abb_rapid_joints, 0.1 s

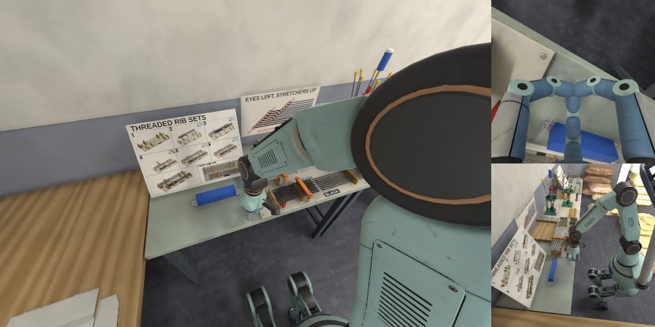R joints -10 5 124 -1 38 -80, 366 73 22, -1 3 -100, -2 100 3, 0, tips 0 -6 133, 6 4 133, -7 4 132. Torso joints 66. Base. Head -18 45. Camera 86 185 586, 67 -22 -71, -31 -95 0
MoveAbsJ [-10.4,5.4,123.6,-1.3,37.8,-80.2], vmax, fine, tool0;
g_MoveTo 0.0;
Set_thumb [0.0,-5.9,132.7];
Set_index [5.7,4.0,133.0];
Set_middle [-6.9,4.2,132.4];
Set_torso [66.0];
Set_base [0.0,0.0,0.0];
Set_head [-18.0,45.0];

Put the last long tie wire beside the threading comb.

MoveAbsJ [-11.6,7.6,124.1,-4.2,35.3,-75.9], vmax, fine, tool0;
Set_thumb [0.0,-2.7,130.6];
Set_index [2.0,1.3,129.8];
Set_middle [-3.9,2.2,130.1];
Set_base [0.0,0.1,0.0];
Set_head [-17.9,45.0];
